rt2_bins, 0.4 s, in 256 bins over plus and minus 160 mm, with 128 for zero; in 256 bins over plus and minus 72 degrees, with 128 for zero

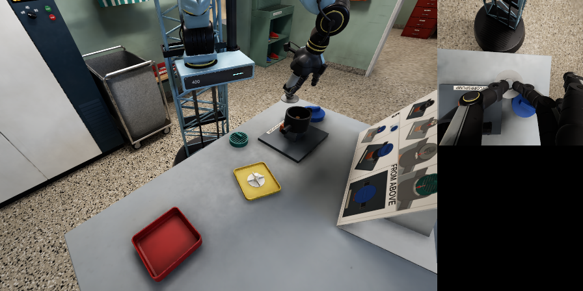R 423 277 115, -31 -7 -95, -41 91 7, 6, tips 0 -14 176, 30 111 168, 0 15 179, -30 111 167. Camera 1043 -196 505, -72 18 -67, 30 95 -6

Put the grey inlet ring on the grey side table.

0 103 139 78 128 128 128 255 128 128 128 128 128 128 128 128 128 128 128 128
